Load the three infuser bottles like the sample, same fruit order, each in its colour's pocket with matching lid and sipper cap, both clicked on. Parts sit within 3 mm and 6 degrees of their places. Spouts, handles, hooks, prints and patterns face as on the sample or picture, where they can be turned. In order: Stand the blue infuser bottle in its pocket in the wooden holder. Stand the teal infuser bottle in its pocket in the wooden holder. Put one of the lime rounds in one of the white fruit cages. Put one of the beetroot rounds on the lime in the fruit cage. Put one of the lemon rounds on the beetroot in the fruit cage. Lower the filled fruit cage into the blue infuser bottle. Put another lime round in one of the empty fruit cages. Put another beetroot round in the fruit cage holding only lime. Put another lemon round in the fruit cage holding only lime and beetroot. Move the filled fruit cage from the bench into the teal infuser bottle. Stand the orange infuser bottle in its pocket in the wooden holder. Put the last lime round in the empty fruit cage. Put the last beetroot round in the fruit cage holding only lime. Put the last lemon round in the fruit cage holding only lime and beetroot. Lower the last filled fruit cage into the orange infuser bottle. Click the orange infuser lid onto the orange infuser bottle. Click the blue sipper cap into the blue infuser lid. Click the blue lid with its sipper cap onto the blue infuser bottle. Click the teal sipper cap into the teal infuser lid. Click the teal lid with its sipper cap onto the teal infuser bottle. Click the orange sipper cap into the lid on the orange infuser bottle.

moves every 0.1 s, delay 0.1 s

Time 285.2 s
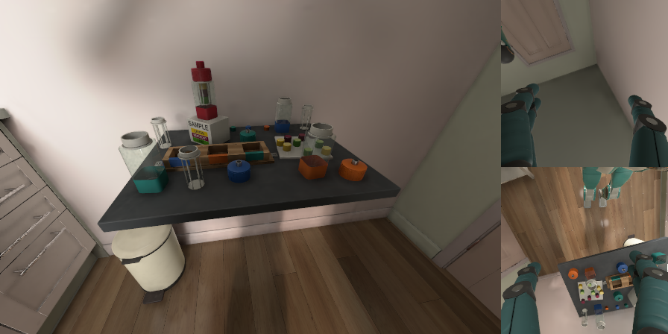C533 R543479281500600500400500506126t500425646i512574647m488574647e609448263 L452424336578443525457481589126t500575645i512426647m488426647e374477257 E504533

L464508515466502479500e487508477
L471512510466505479500e487505477
L480517505466507480500e488502478
L490516498467510481500e489498478
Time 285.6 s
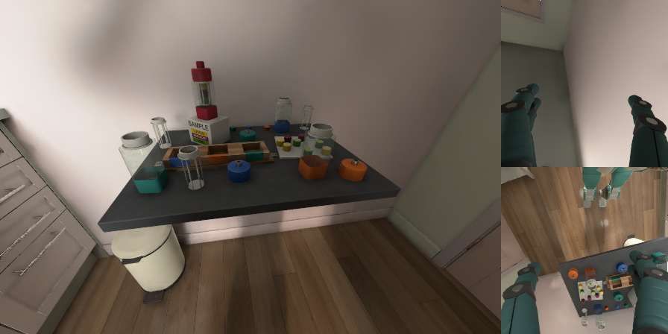C533 R543479281500600500400500506126t500425646i512574647m488574647e609448263 L436427343559442556464542583126t500575645i512426647m488426647e368480247 E504533

L498515491468513481500e490494479
L507517486468515482500e491491481
L514518482469516483500e492489482
L520519478468517483500e493487483
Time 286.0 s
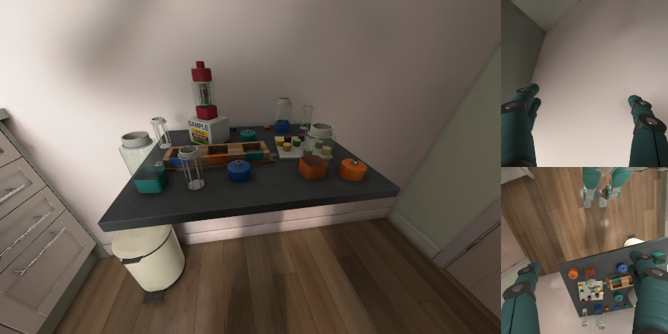C533 R543479281500600500400500506126t500425646i512574647m488574647e609448263 L435435340557457570495583555126t500575645i512426647m488426647e364478238 E504533

L525523475467517485500e493486483
L529530474466516489500e495484487
L532538475466515498500e497485492
L527543483474513512500e501489502
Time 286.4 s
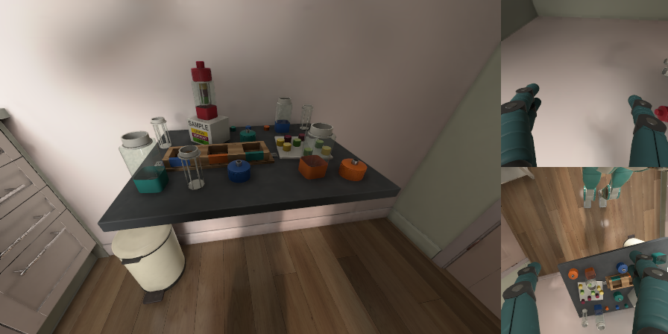C533 R543479281500600500400500506126t500425646i512574647m488574647e609448263 L445446330567479571524597507126t500575645i512426647m488426647e361471231 E504533

L514543496486510524500e503492509
L502538506496508530500e504494513
L493538510499508532500e505494515
L487536509499508531500e505493514
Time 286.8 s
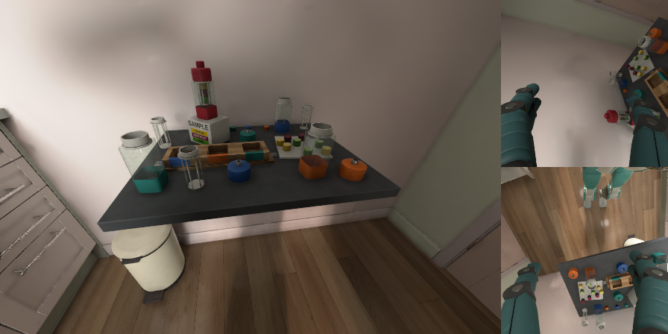C533 R543479281500600500400500506126t500425646i512574647m488574647e609448263 L453465327577518561494598480126t500575645i512426647m488426647e362467233 E504533

L484532506499508530500e506491514
L480530504498509529500e506490513
L476525502497509528500e506489512
L474522500496509526500e505489510
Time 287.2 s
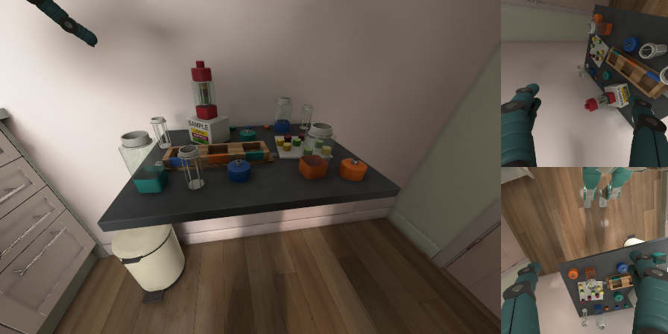C533 R543479281500600500400500506126t500425646i512574647m488574647e609448263 L446480329569552551449584482126t500575645i512426647m488426647e364464239 E504533

L473519499495509525500e506488511
L471514497495509523500e506488510
L471510495494509521500e505490508
L470509493493508520500e505492508
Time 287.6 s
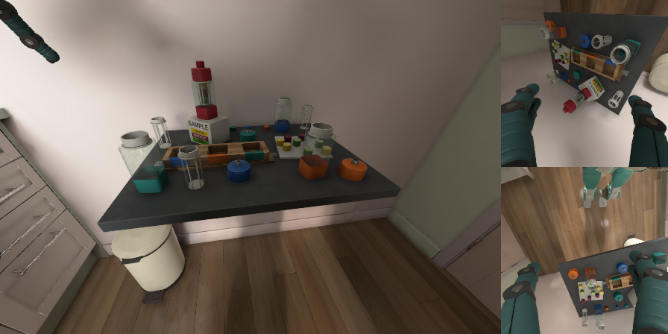C533 R543479281500600500400500506126t500425646i512574647m488574647e609448263 L434489328551577538420559487126t500575645i512426647m488426647e366459243 E504533

L471505493494507519500e505491507
L472502492493507517500e505491507
L474500491493507515500e504491505
L475498491493506513500e504491504
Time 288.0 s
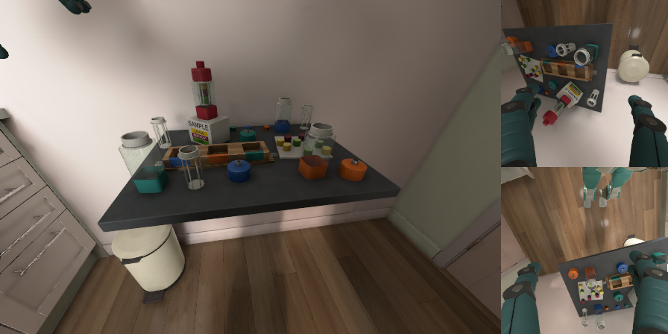C533 R543479281500600500400500506126t500425646i512574647m488574647e609448263 L420492325531592524406533493126t500575645i512426647m488426647e368455246 E504533

L476496491493505512500e504491504
L479496491493505511500e504494505
L481496491493504510500e503494503
L483493492494504508500e503493502
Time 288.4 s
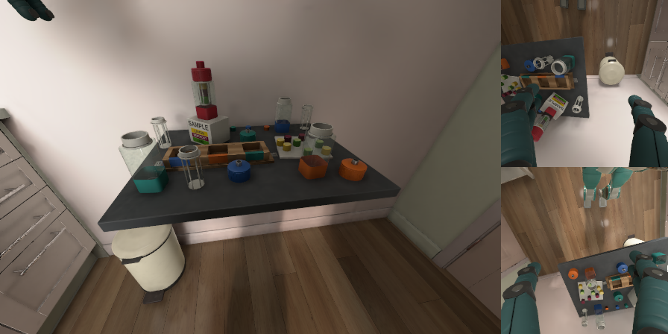C533 R543479281500600499400500506126t500425646i512574647m488574647e609448264 L410491320515598512401515499126t500575645i512426647m488426647e370452248 E504533

L485494492494503507500e502495501
L487495493495502506500e502495502
L489496494496502505500
L492496496497502503500
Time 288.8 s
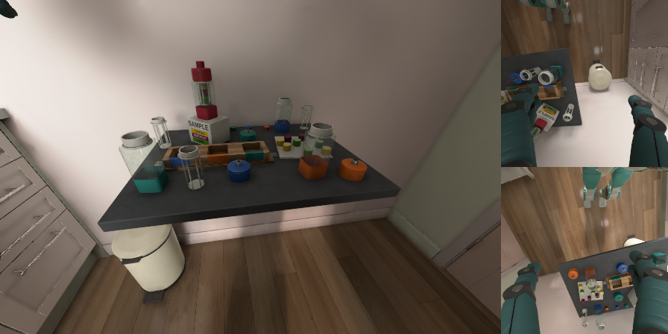C533 R543479281500600499400500506126t500425646i512574647m488574647e609448264 L403488317505600503400505503126t500575645i512426647m488426647e371449248 E504533

L495497497498501502500
L497498498499501502500
hold
hold
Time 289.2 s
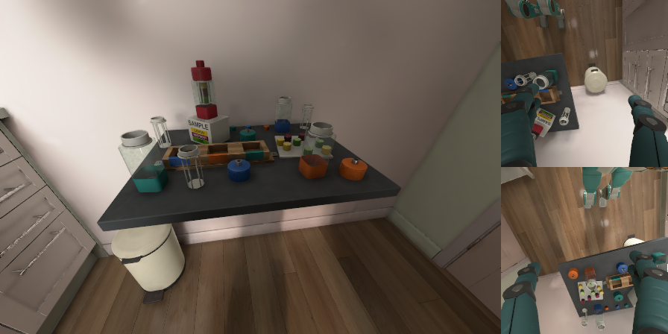C533 R542476282500600500400500506126t500425646i512574647m488574647e609445265 L400484316501600500400501506126t500575645i512426647m488426647e371445250 E504533

hold
B503499502
B512496508
B524492517
